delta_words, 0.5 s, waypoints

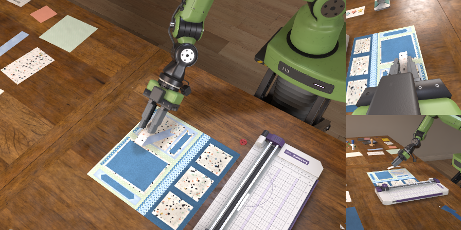R -88 890 662, -46 66 -60, -79 0 61, 22. Camera 957, -2 79 62, 100 2 0

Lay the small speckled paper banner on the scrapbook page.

R right 87 down 27 near 43 tipright 1 close 1
